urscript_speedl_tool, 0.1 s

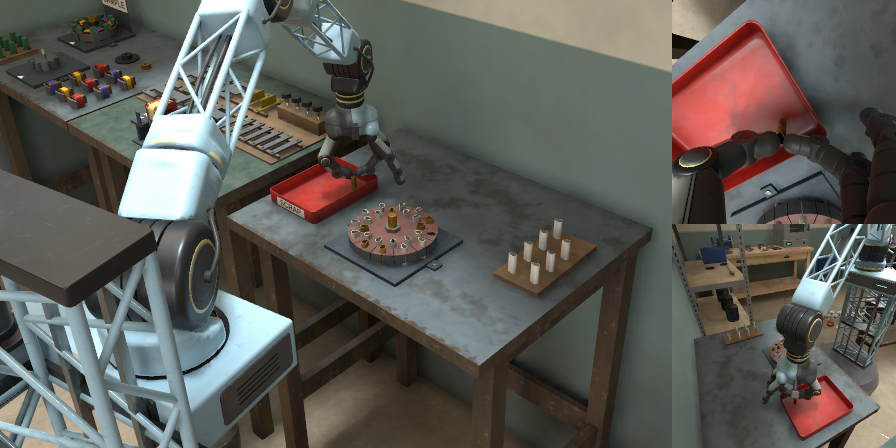R -21 948 1653, 0 100 0, 99 0 12, 3, tips 0 -17 159, 30 95 176, 0 10 161, -30 96 176. Camera 1814, -4 54 84, 100 7 0

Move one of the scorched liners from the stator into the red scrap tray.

speedl(in_tool([0.000, 0.000, 0.005, 0.00, 0.00, 0.00]), a=5)
rq_move(255)
set_thumb([0.000, -0.100, 0.065])
set_index([0.000, 0.000, 0.000])
set_middle([0.000, 0.140, 0.115])
set_ring([0.000, 0.000, 0.000])
